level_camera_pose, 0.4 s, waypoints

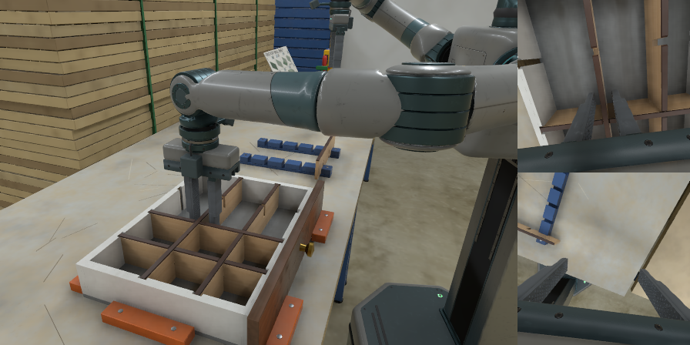R 261 183 1278, 0 100 0, 9 0 100, 128. L -98 386 592, 0 100 0, 94 0 -35, 30. Base. Camera 426, 1 42 91, 100 -1 0
R565546569500600500509500600128 L475597398500600500594500465030 B500500500

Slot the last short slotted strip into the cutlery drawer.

R565546570500600500509500600128 L480574404500600499594500466030
